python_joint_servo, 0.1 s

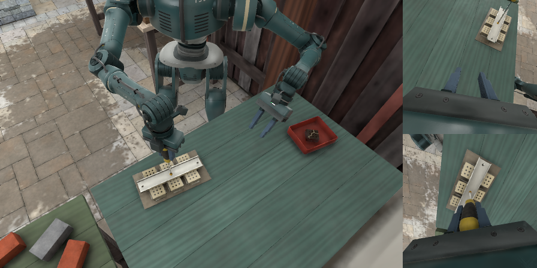R joints 76 1 -65 56 64 -102 70, 562 -10 163, 1 -1 -100, 36 93 0, 27. L joints -2 61 1 122 -104 67 -19, 423 284 136, 45 -45 -77, -72 -70 -1, 41. Torso joints 426. Base. Camera 964 131 837, -59 -5 -81, -8 100 0
right.servo_j([1.334, 0.024, -1.133, 0.973, 1.115, -1.777, 1.216])
right.gripper.move(0.027)
left.servo_j([-0.027, 1.061, 0.016, 2.131, -1.815, 1.164, -0.325])
left.gripper.move(0.041)
torso.move(0.426)
base.move(0.000, 0.000, 0.000)

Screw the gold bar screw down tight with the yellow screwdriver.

right.servo_j([1.304, 0.020, -1.129, 0.947, 1.104, -1.756, 1.290])
right.gripper.move(0.000)
left.servo_j([-0.011, 1.059, 0.003, 2.123, -1.815, 1.169, -0.324])
torso.move(0.424)
